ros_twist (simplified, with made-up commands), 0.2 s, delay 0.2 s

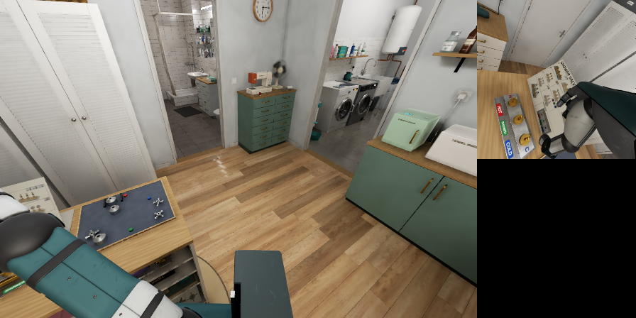R 757 -256 334, 0 1 -100, 94 -34 -1, 43, tips 15 7 119, 15 87 121, 6 44 74. Base. Head -89 34. Camera -75 70 793, 2 -83 -56, -100 -2 -1

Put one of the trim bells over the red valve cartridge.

twist: {linear: {x: 0.001, y: -0.015, z: -0.005}, angular: {x: 0.00, y: 0.00, z: 0.00}}
gripper: {position: 0.043}
thumb: {thumb_x: 0.000, thumb_y: 0.000, thumb_z: 0.000}
index: {index_x: 0.000, index_y: 0.000, index_z: 0.000}
middle: {middle_x: 0.000, middle_y: 0.000, middle_z: 0.000}
cmd_vel: {linear: {x: 0.159, y: -0.008}, angular: {z: -0.47}}
head: {pan: 0.00, tilt: 0.00}
